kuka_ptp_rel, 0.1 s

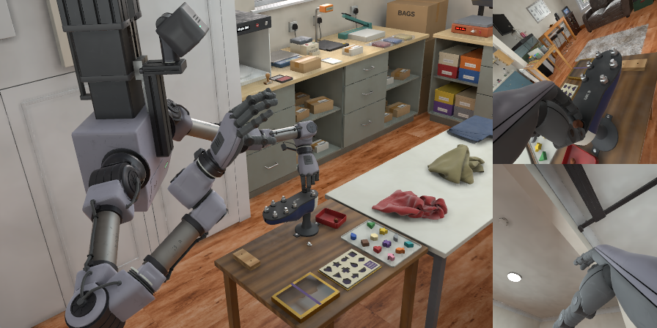R joints 14 71 139 -41 -36 125, 429 -272 830, 91 40 9, 0 -23 97, 96, tips 15 -12 123, 26 105 124, 5 106 125, -16 106 122, -40 102 103. L joints 42 38 39 63 -98 -105, 487 535 191, 0 0 -100, -21 98 0, 13, tips 15 -29 125, 21 -57 126, 5 -57 126, -11 -40 66, -27 -38 59. Torso joints 579. Base. Camera 514 -1243 1232, -13 88 -46, 99 11 -7

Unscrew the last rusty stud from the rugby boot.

R: PTP_REL {A1 0.07, A2 -0.17, A3 0.01, A4 0.15, A5 0.09, A6 -0.26}
L: PTP_REL {A1 -0.04, A2 0.00, A3 0.06, A4 0.03, A5 0.00, A6 0.03}
L: GRIP(0.0)
L: SET_thumb({thumb_x 1.0, thumb_y -7.4, thumb_z -2.1})
L: SET_index({index_x -0.5, index_y 3.2, index_z -0.9})
L: SET_middle({middle_x 0.0, middle_y 3.1, middle_z -0.9})
L: SET_ring({ring_x 0.3, ring_y -0.2, ring_z -1.3})
L: SET_little({little_x 0.0, little_y 0.0, little_z -2.1})
